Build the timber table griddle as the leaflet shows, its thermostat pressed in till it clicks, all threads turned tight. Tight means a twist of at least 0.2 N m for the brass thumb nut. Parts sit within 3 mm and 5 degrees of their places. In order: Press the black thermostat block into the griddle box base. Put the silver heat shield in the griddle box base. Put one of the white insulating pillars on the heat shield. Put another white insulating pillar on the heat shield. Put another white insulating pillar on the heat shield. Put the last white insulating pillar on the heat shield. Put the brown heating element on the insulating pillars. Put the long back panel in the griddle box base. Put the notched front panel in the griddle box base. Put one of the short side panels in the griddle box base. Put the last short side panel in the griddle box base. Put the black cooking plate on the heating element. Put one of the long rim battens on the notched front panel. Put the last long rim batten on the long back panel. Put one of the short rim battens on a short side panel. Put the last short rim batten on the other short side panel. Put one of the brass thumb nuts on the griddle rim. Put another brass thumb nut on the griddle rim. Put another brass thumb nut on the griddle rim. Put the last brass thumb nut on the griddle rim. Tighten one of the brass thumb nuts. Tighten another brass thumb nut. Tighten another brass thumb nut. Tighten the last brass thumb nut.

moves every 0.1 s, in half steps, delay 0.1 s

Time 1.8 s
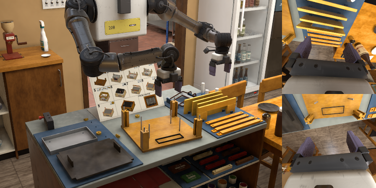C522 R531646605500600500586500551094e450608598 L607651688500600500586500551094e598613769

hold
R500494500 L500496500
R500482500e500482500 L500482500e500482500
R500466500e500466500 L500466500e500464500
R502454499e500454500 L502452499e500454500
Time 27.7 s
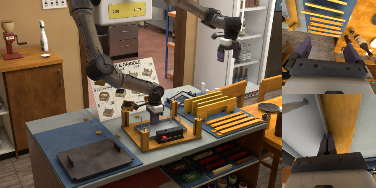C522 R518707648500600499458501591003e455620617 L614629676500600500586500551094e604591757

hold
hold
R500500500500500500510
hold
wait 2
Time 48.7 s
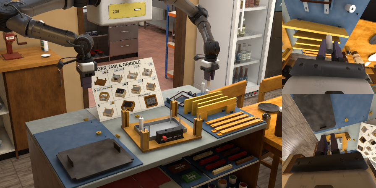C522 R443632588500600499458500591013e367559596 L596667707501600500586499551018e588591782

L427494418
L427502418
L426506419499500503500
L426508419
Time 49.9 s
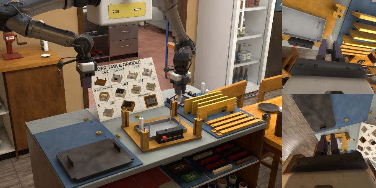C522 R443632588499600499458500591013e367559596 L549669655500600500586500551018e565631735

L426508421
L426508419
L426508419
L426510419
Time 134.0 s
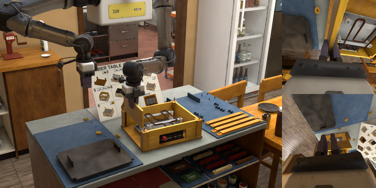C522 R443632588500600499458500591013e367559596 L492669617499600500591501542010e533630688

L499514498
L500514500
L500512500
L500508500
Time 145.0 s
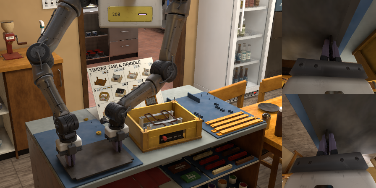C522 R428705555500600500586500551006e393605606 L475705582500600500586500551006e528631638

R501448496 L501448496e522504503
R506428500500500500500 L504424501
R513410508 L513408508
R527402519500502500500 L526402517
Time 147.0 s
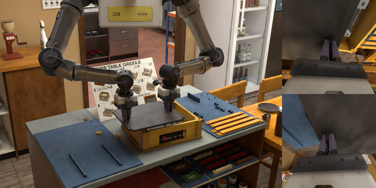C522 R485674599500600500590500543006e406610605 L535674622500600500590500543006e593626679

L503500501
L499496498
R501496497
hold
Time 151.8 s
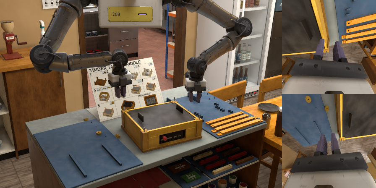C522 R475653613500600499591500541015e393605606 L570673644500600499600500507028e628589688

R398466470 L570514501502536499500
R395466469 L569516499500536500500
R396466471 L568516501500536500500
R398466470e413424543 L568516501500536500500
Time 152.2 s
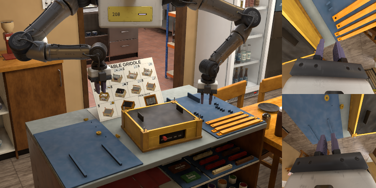C522 R453645607500600500591500541015e371592612 L585676644500600500598500480028e634577682

R398468470 L569516499500536500500
R396468471 L569516499500536500500
R396468471 L570516501500536500500
R398470470 L570518501500536500500
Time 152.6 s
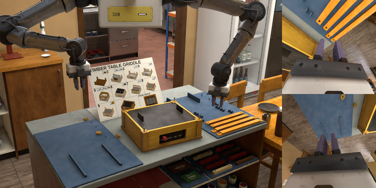C522 R428637600500600500591500541015e350573627 L601680644499600500587501451028e638567676

R402476471 L569520499499538498500
R410482474 L568520501499538498500
R433492482 L570524501500536500500
R458500488 L570530501500536500500
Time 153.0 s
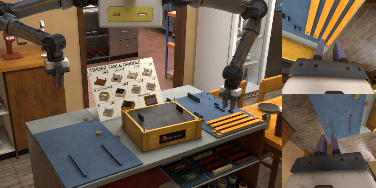C522 R408632594500600500591500541015e342563638 L615684644500600500571500430028e638566674

R481504493 L563536501500534500500
R493502498501498502500 L552540500500530500500
L535538499499520498500
R500500500500500500500 L521532500499510498500
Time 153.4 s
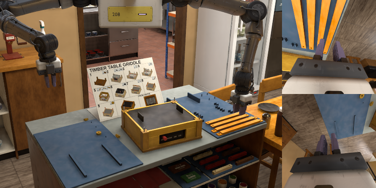C522 R405633593500600500591500542015e342562640 L627691644499600500555501416028e637569674

R500500500 L508520499
hold
L500500500
hold
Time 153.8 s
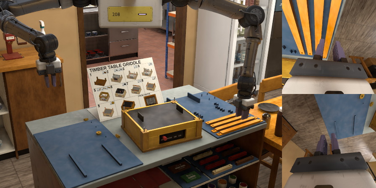C522 R405633593500600500591500542015e342562640 L630695644500600500551500414028e636574675

hold
hold
L503516501
L503534501
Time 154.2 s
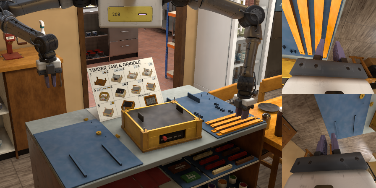C522 R405633593500600500591500542015e342563640 L630696644500600500551500414028e636574675

L498552501
L500560500
L500554500
L500538500
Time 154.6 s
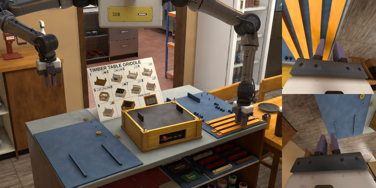C522 R405633593500600500591500542015e342563639 L630707644500600500551500414028e632584676

L500518500
hold
hold
L502498499502500499472
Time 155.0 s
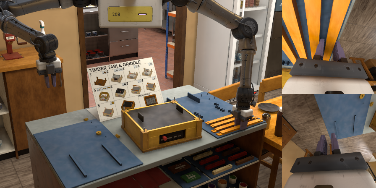C522 R405633593500600500591500542015e342563639 L630710644500600500551500414028e630589676

hold
hold
hold
hold
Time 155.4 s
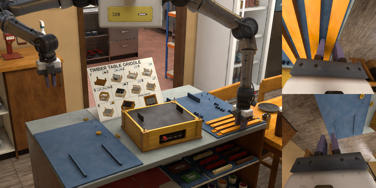C522 R405633593500600500591500542015e342563640 L630710644500600501551501414022e630588676

hold
hold
hold
L500488500
L498476501
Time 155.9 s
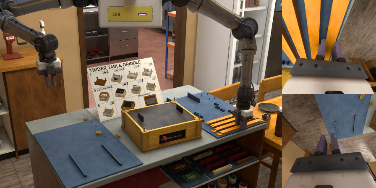C522 R405633593500600500591500542015e342563640 L630710644500600501551501414021e630589676

L500468500
L500462500
L493444498
L486422496
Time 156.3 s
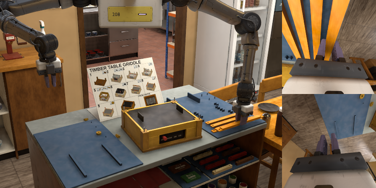C522 R405633593500600500591500542015e342563640 L629701644500600501551500414021e634579676

L474408490500502500500
L458408486
L439418482
L427430477501502502500
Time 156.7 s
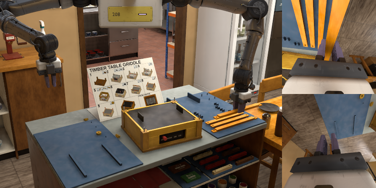C522 R405633593500600500591500542015e342563640 L623684642501600500550500414021e638565673

L416444473501504502500
L408456469498504501500
L402470469
L399480467500502500500
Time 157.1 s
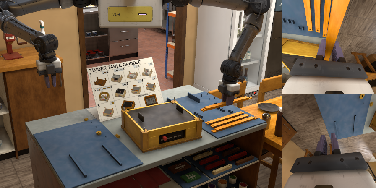C522 R405633593500600500591500542015e342563639 L605672636500600500548500412021e640560671

L399488465500504500500
L399494465
L397498466498504501500
L397498466
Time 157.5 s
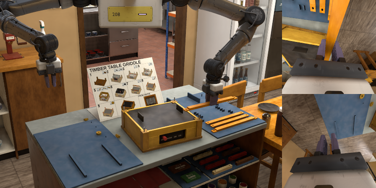C522 R405633593500600500591500542015e342563639 L583670629501600500547500412021e636575672

L397498466500504500500
L399498465
L399500465500504500500
L399502467
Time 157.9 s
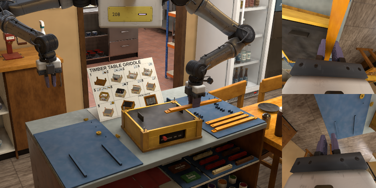C522 R405633593500600500591500542015e342563639 L562670621501600500544500410021e625597670

L404506468498502501500
L413508471498502501500
L436510478
L462512487500502500500
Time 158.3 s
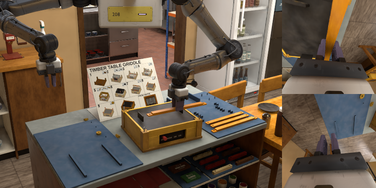C522 R405633593500600500591500542015e342563639 L542671615500600499543499410021e610614663

L486508494
L496504499
hold
hold
hold
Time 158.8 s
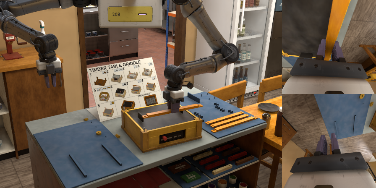C522 R405633593500600500591500542015e342563639 L539673614501600499542499409021e606618661

L500500485503500501500
L498502469
L497508459
L497514465502500499500
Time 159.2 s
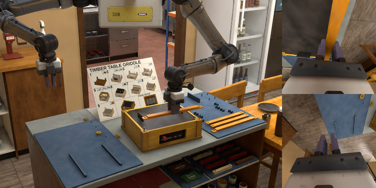C522 R405633593500600500591500542015e342563640 L539673609500600500542500409021e604619657

L499520477
L498526488
L499526496
L500520500
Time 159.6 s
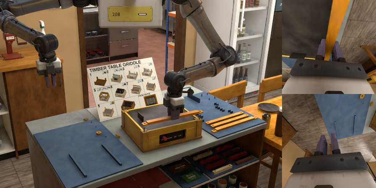C522 R405633593500600500591500542015e342563639 L538678605500600501542501409021e602620655

L500516500
L500514500
L500508500
hold
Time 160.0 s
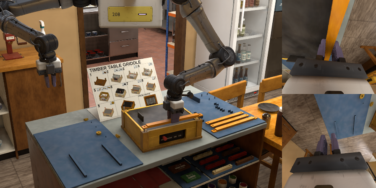C522 R405633593500600500591500542015e342563639 L538681605500600501542501409021e601621656

hold
L502506499
L501514497
L501516497
L501514497
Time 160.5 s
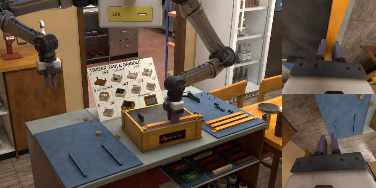C522 R405633593500600500591500542015e342563640 L539683605500600501542501409021e600621656

L501514497
L501512497
hold
L501502497
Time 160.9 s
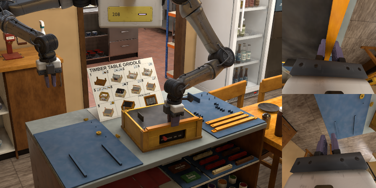C522 R405633593500600500591500542015e342563640 L539686605500600501542501409021e600621656

hold
hold
L501500497500500500510
hold
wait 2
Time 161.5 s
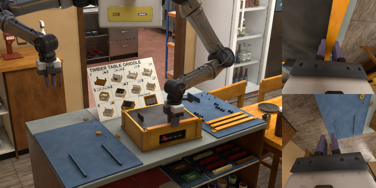C522 R405633593500600500591500542015e342563640 L539686605500600501542501409021e600622656

hold
hold
L498498501
L500486500
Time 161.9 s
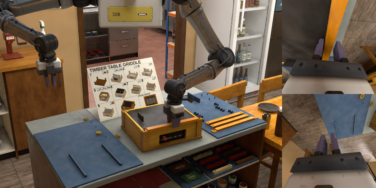C522 R405633593500600500591500542015e342563640 L539686605500600501542501409031e600622656

L500476500
L504470501
L510470505
L528468516
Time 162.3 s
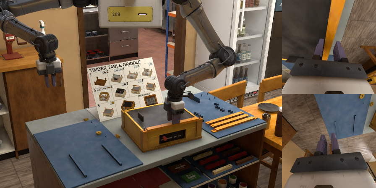C522 R405633593500600500591500542015e342563640 L539681605500600501542501409031e601621656

L551470528500498500497
L574478541
L589488547500496500500
L594500552
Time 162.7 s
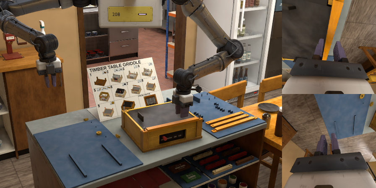C522 R405633593500600500591500542015e342562640 L551675612500600501543501410031e611613661

L594506552500498500500
L594510552500496500500
L594512552
L596514551499496498500
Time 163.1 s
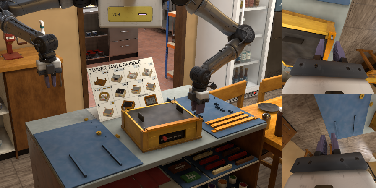C522 R405633593500600500591500542015e342562640 L571677623500600501546501411028e625597670

L596516551
L594516552498498501500
L594518552498496501500
L594518552500496500500
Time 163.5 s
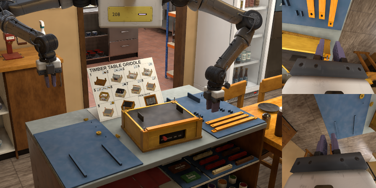C522 R405633593500600500591500542015e342562640 L591680634500600500547500412028e634580675

L592520550
L592524550500498500500
L592528550500496500500
L584536546500496500500
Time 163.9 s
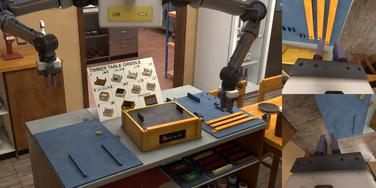C522 R405633593500600500591500542015e342562640 L614686646500600500550500413028e638567675

L572540540
L548538526500498500500
L525532513
L508520504
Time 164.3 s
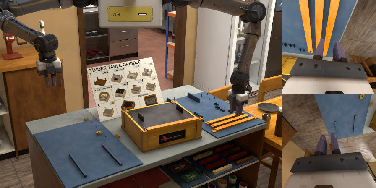C522 R405633593500600500591500542015e342563640 L624693651500600499551500414028e637569676

hold
hold
hold
hold
L501516502
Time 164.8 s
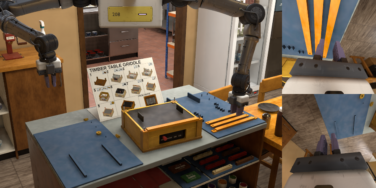C522 R405633593500600500591500542015e342563640 L625695652500600500551500414028e637571677

L503534501
L501556502502500499500
L500564500
L500556500
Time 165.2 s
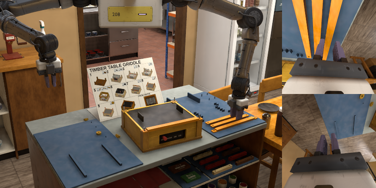C522 R405633593500600500591500542015e342563639 L625701652500600500551500414028e635578678

L500538500
L503518501
L500506500
hold
